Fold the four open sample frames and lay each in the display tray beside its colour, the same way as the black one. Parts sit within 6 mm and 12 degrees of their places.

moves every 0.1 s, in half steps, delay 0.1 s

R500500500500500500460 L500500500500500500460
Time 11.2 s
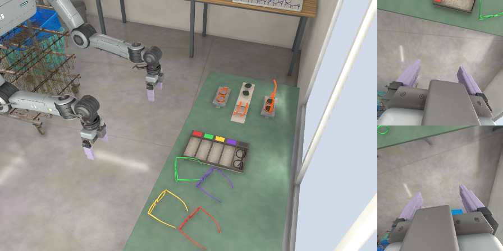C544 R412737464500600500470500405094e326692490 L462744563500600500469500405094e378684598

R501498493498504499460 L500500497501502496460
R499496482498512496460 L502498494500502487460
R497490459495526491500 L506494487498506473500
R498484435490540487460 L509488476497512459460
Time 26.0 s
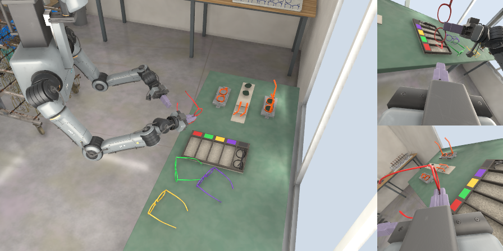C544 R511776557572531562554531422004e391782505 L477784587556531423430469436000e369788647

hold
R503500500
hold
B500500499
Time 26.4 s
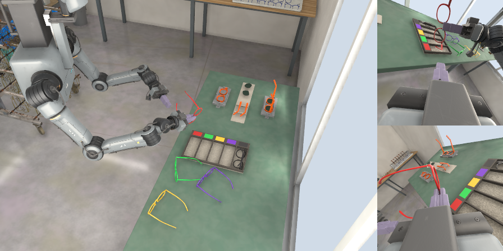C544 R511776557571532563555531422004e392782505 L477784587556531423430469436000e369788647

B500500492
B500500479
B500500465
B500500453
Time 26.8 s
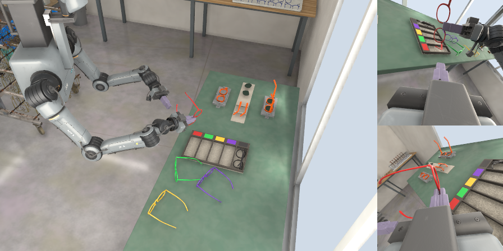C544 R510776552573532561553531421004e390782503 L478784583554531422428469438000e371788646

B500500442
B500500434
L500500500 B500500430
B500500429
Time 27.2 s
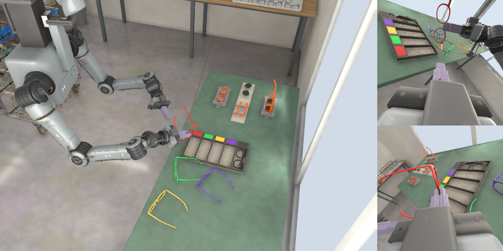C544 R503776521582532547538531413004e376781494 L476784558539531414418469452000e382788638

B500500431
B500500436
B500500445
B500500456
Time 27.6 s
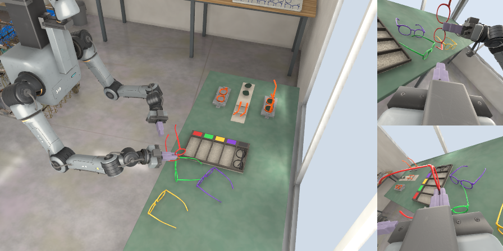C544 R487776486590532529519531407004e357781487 L469784527520531407410469470000e394788626

B500500468
B500500482
hold
hold
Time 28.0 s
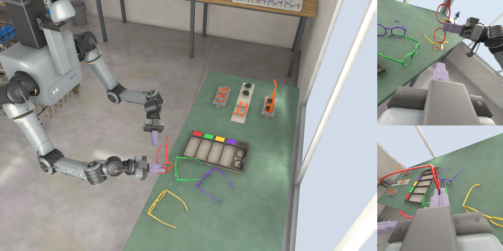C544 R477776470593532519509531405004e348781484 L462784513510531406407469479000e399788619

hold
hold
hold
hold
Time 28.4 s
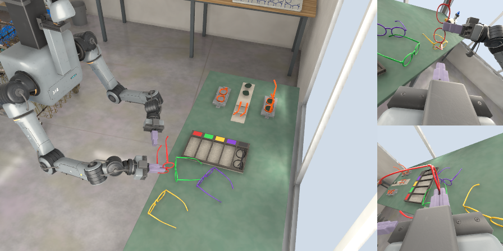C544 R477776471593532519509531405004e348782484 L463784514511531406407469479000e399788619

hold
L501506483
L502514458497502500500
L505518433
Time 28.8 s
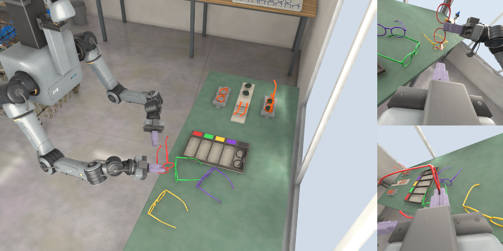C544 R477776471593532519509531405004e348782484 L463785512511531406407469479000e399788618

L509518415
L517504414
L523488419
L528476423
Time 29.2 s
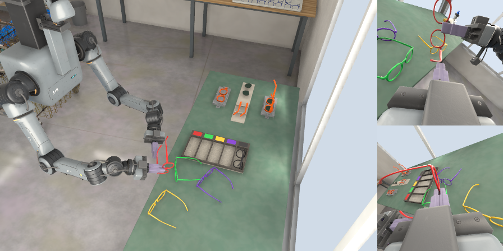C544 R477776470593532519509531405004e348782484 L465788495509530405407469481000e403783608

L527470427
L522470443
L516474464
L508482483
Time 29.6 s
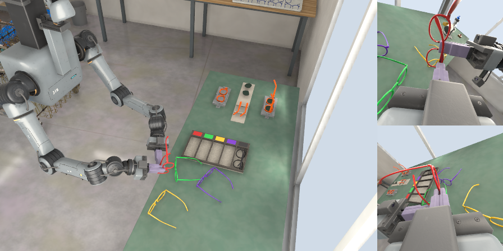C544 R477776470593532519509530405004e348782484 L470782480509530405407469481000e410774597

L504490498
L494484521
L485472539
L481454544
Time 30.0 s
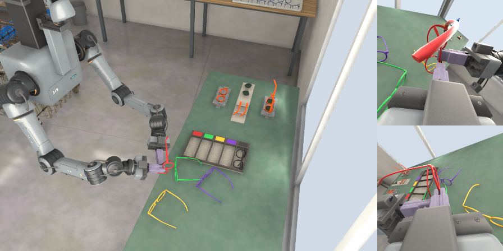C544 R477776470593532519509531405004e348782484 L471778479510530405407469481000e411773596

L484436533
L503416510
L521404489
L534400476e544440461
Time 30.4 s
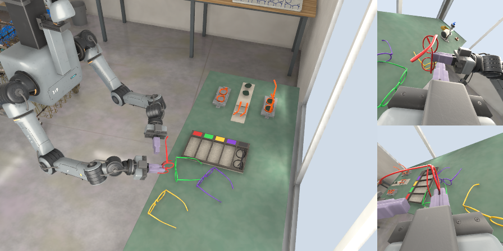C544 R477776471593532519509531405004e348781484 L468765486510530405407469480000e412774598

L538410474
L540440481
L542476492
L527518498
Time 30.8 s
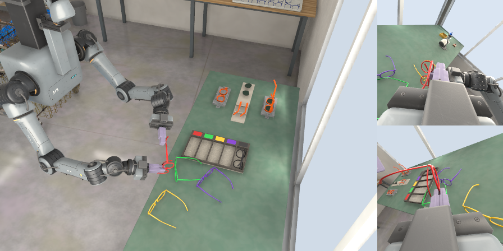C544 R477776470593532519509531405004e348782484 L477746481510530405407469481000e421760591

L507546501
L487570494
L476582489
L472586483
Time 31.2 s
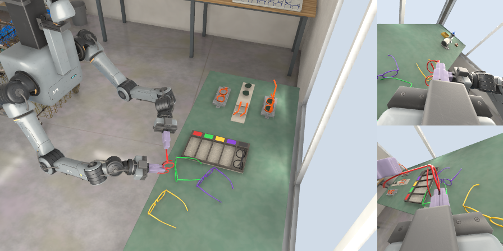C544 R477776471593532519509531405004e348781484 L479754480510530405407469481000e421762592

L476580481
L484558485
L492534491500500500522
L497514498
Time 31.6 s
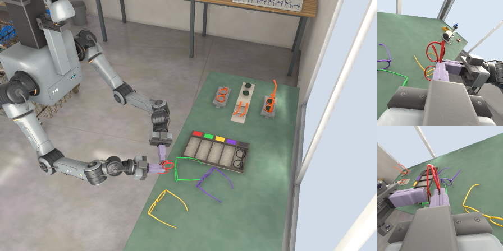C544 R477776471593532519509531405004e348781484 L474771477510530405407469481000e415768593

hold
L500500500
hold
hold
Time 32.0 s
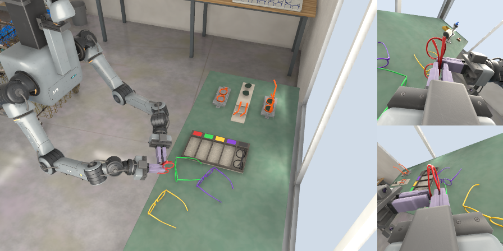C544 R477776471593532519509531405004e348781484 L474773476510530405407469481019e414769593

L501500498500500503500
L502502491498502509500
L501504486494506513485
L501502488494506511500
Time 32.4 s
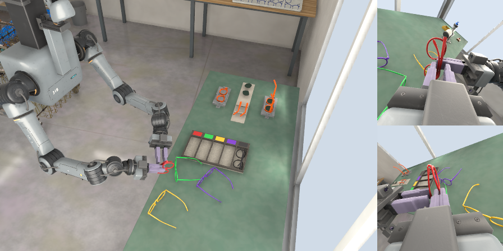C544 R477776471593532519509531405004e348782484 L474773476508530405408466481022e415767592

L501500496498504506500
hold
L496500499
hold
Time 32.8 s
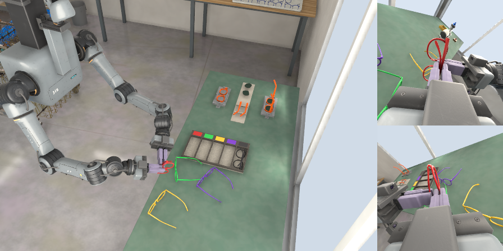C544 R477776471593532519509531405004e348781484 L474774474503528404409460485009e417764591

L497500498500500500497
hold
hold
R502500501500500500510
R502500501500500500506 L498498499
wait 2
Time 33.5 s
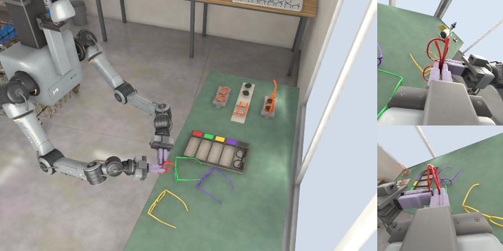C544 R477776470593532519509531405004e348781484 L474774474504528404409460485009e417765591

hold
hold
R496498499
R484494498
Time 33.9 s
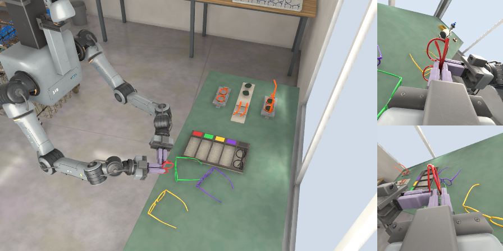C544 R477776471593532519509531405009e348781484 L474774474504528404409460485009e417764591

R463488491 L502502504499498502500
R442482487 L508502509499494504500
R430478485500500500521 L521506525504486511500
R428476484 L538508545507476521500
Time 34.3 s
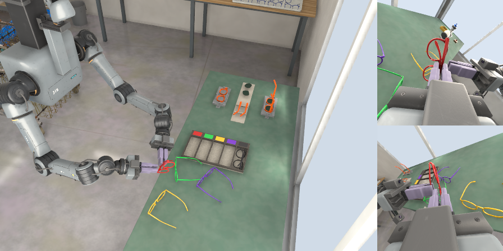C544 R467773469593532519509531405009e343783483 L476774475506528404411458482009e416765591

R443480488 L556512565509462530500
R465488493 L569516580513450538500
R484494498 L571518584513444541500
L566518580512442543500
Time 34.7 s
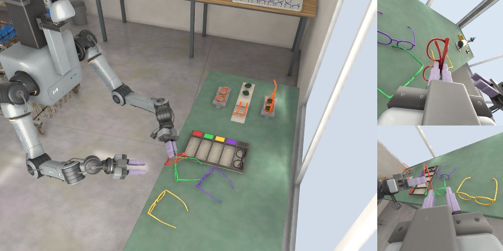C544 R456769466593532519509531405030e334785481 L488777491527540412434441453009e413772595

R500500500 L558518571511442544500
L549520564511442544500
L541520558511440544500
L535518553511440544500
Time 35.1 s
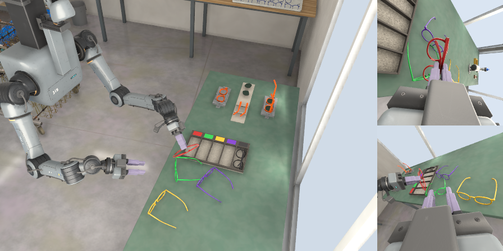C544 R456769466593532519509531405030e334785481 L501781507545560433484432429009e409774596

L527518549509440543500
L522520546511440541500
L520522546511440541500
L518522548508438542500
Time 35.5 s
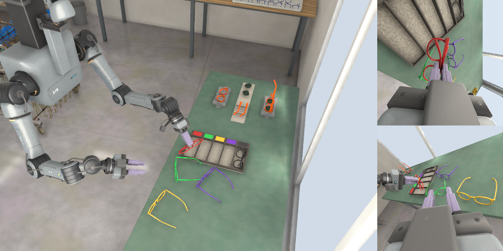C544 R456769466593532519509531405030e334785481 L506786518546579460539441429009e413770594

L514522550509438540500
L515522552509438540500
L514524550507444536500
L511528544505452529500
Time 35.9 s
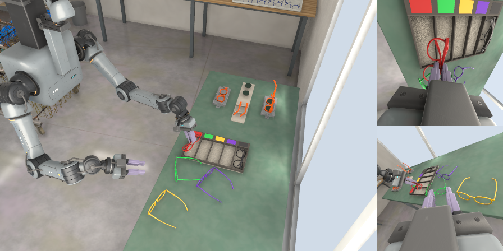C544 R456769466593532519509531405030e334785481 L510791529532593484583464457009e421761591

L507530533505464519500
L502528520504480511500
L501522508501490506500
L502514501
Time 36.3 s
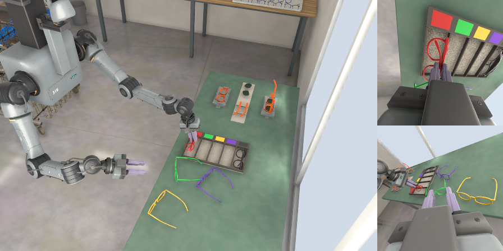C544 R456769466593532519509531405030e334785481 L511797535522597493595477477009e425754589

L503508500
hold
L500500500
hold
hold
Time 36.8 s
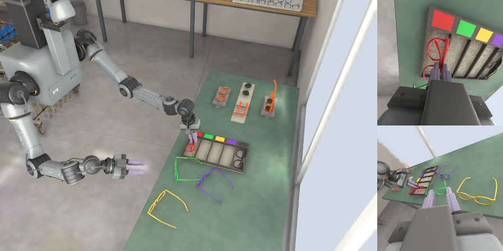C544 R456769466593532519509531405030e334785481 L512799535521597493595477477009e425754589

L502510501
L503520502502502501500
L502524501
L503524500
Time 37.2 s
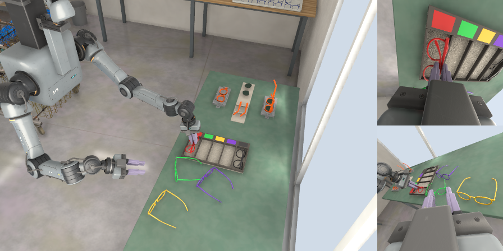C544 R456769466593532519509531405030e334785481 L512802536521598493595478477009e425753589

L502522501
L500516500
L500512500
L500506500500500500513
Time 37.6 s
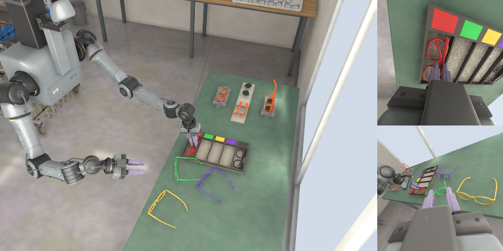C544 R456769466593532519509531405030e334785481 L512806536521598493595478476009e425753589

L500502500
hold
hold
hold
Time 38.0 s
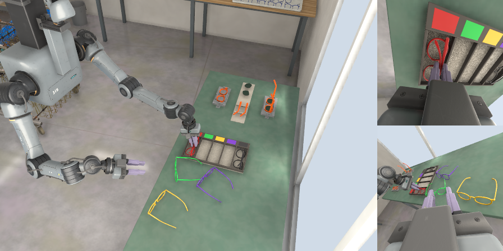C544 R456769466593532519509531405030e334785481 L512806536521598493595478477013e425753589

hold
hold
hold
R504504495503504502500 L500494500
R510510487506512505500 L500484500
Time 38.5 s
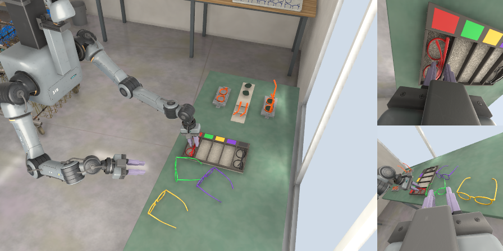C544 R456769466593532519509531405030e334785481 L512806536521598493595478477022e425753589

R521522476514524508500 L502472501501506496500
R531536464522536515500 L502464501502514491478
R538544456529548521500 L504468501502526484500
R541548451533556526500 L507476501501538476500
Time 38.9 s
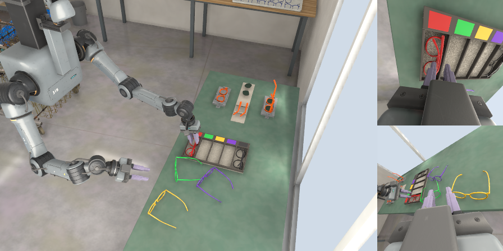C544 R461775460592539503485543411030e337786484 L513800536525596492591474469022e425755590

R538546456536556529500 L506486502500550467500
R529542464538556533500 L502492504499556459500
R518534471537556537500 L498494506498556455500e456574562
R513528477537554537500 L494490511496556451500
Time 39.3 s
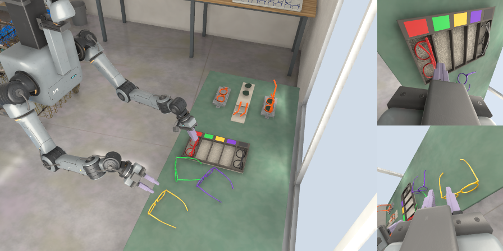C544 R469785451577561481441555441030e348784490 L513797536545587479563452438000e419768598

R508522486536554539500 L489486517494554449500
R502516491536554539500 L480484522495552448500
R495512496534554537500 L471482528497550446500
R491510498534554537500 L462480531498550445500
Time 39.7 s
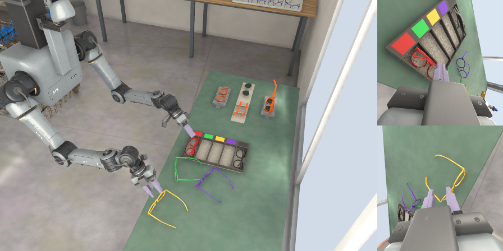C544 R470790447546586477411544487030e364775490 L510793540562564454511436424000e407782613

R490506503534556534500 L453478534499550446500e454530591
R492504504532556530500 L446478536502552448500
R492506507529548525500 L437478537507554452500
R493510505524540519500 L432480535510556455500
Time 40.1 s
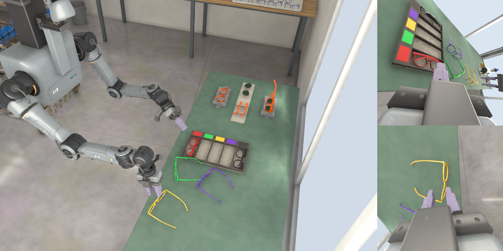C544 R468792448515598488408518534030e377760488 L498788548560540431456444430000e397789632

R496516502516526512500 L437482532511550460500
R499516502508514506500 L448486528509542469500
R500512500 L465490518506530479500
R501506498 L481496511503518490500
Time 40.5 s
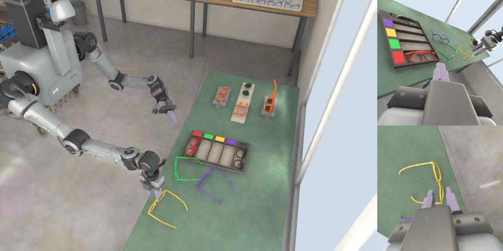C544 R467795449505600497414506551030e382752487 L485785554543531415422466448000e395788650

L493498502501508496500
hold
hold
hold
hold
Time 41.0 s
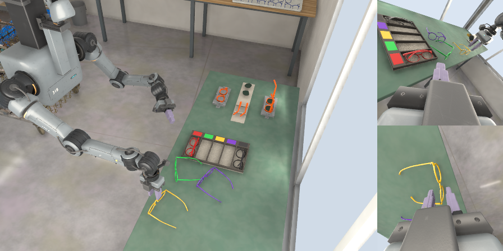C544 R467795449506600496414507551030e382752487 L483784555539531413418469452000e396786653

hold
R500514500
R501530498
R503538500
R503538500
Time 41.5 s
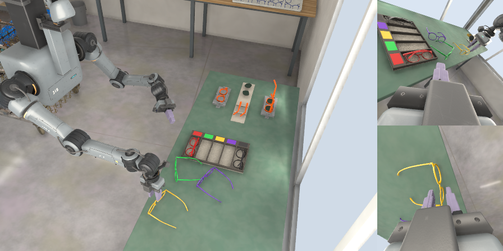C544 R467800448505600497414506551030e382752487 L483784555539531413418469452000e396786653

R503532500
R500524500
R500514500
R500508500
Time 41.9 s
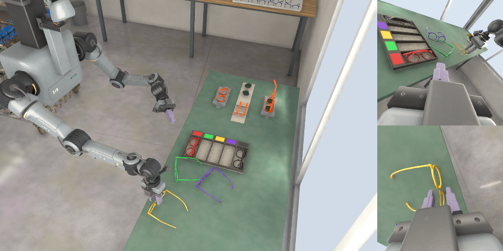C544 R468805448506600496414507551030e382753487 L483784555539531413418469452000e396786653

hold
hold
R500500500502500501470
hold
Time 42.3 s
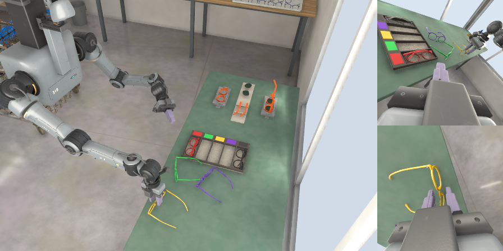C544 R468807448506600496414507551030e382753488 L483784555539531413418469452000e396786653

R501500498
hold
hold
hold
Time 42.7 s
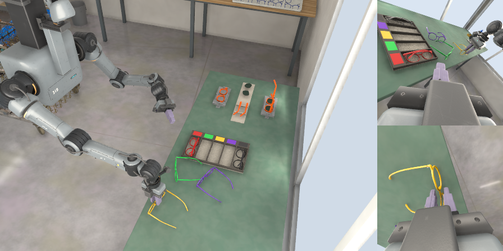C544 R468807448505600497414506551013e383752487 L483784555539531413418469452000e396786653

hold
hold
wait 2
R499496502498500496500
R495490503495500493500
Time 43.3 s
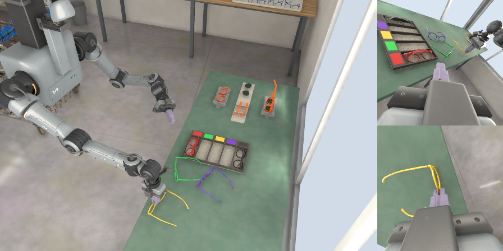C544 R468807448505600497414506551004e383752487 L483784555539531413418469452000e396786653

R489482507491500488500
R487472510489500481500
R492466517484494475500
R504460524481484470500
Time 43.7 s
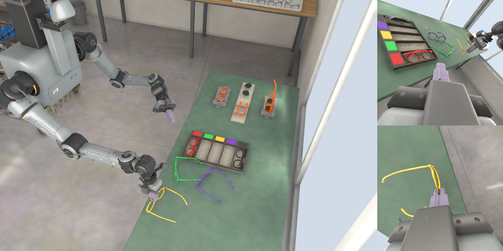C544 R466802450515599491415517550004e376763490 L483784555539531413418469452000e396786653

R527458537478468467500
R548460548474456469500
R564464561471448469500
R571468571470442466500e490518520
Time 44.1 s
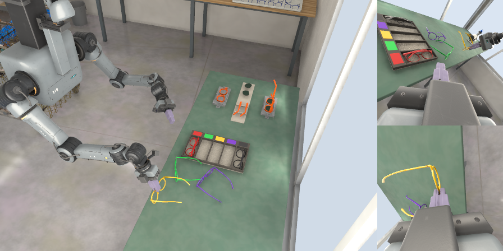C544 R471794457540589481414544526004e368773496 L483784555539531413418469452000e396786653

R575472579472440468500
R576474585471440469500
R575472589471438469500
R573474591471438469500
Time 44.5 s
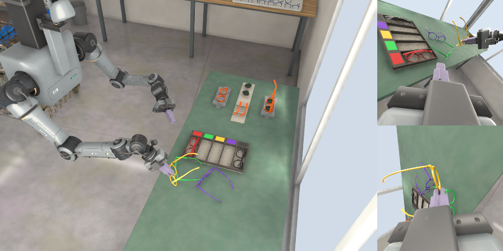C544 R487787475568573487427564476004e367775499 L483784555539531413418469452000e396787653

R567476589472438468500
R559480587472438468500
R550480582470440466500
R542480576470442466500
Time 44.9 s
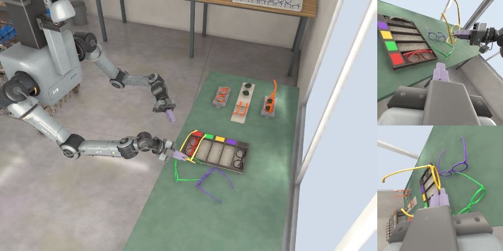C544 R502782495584554509465567434004e370773500 L483784555539531413418469452000e396787653

R531482570469442465500
R523484564469444465500
R515486555471450469500
R508488545474458472500
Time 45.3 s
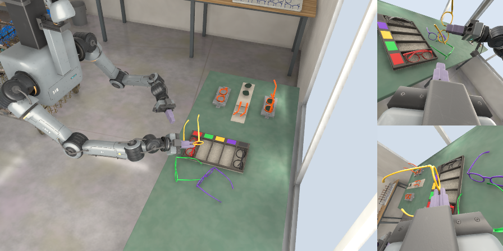C544 R510778511586536537515551415004e376765496 L483784555539531413418469452000e396787653

R505492529481470480500
R502496517489482489500
R501498508494490495500
hold
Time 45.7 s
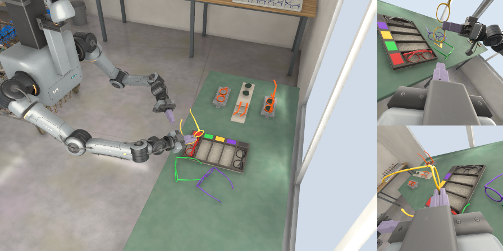C544 R511776519580529552542533416004e381758493 L483784555539531413418469452000e396787653

hold
hold
B500500496
B500500484
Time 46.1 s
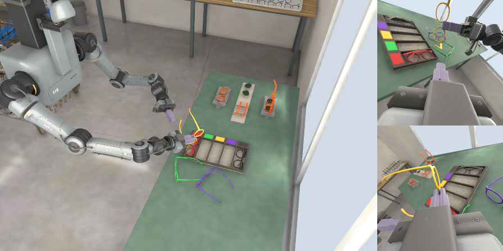C544 R511776519580530553544532416004e382756492 L483784555539531413418469452000e396787653

B500500467
B500500452
B500500442
B500500436
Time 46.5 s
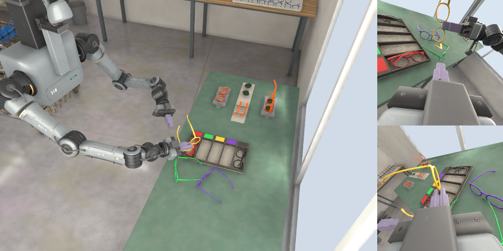C544 R505776503584530545536532412004e374757488 L481784541531531410414469460000e403786647

B500500435
B500500440
B500500449
L500500503 B500500462
